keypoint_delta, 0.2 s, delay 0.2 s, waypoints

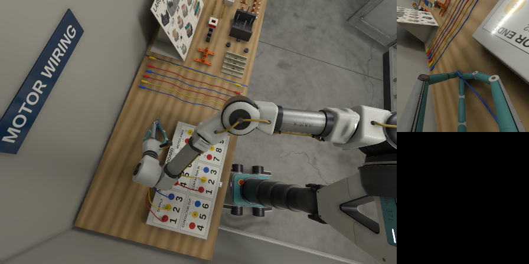R -100 832 233, 2 64 77, -2 77 -64, 10, tips 0 -20 200, 7 0 197, -7 0 196. Base. Camera 847, 11 96 24, 99 -12 0

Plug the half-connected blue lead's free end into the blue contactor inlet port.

R505463496500496503500503497t500500500i485498494m515498494 B500500500
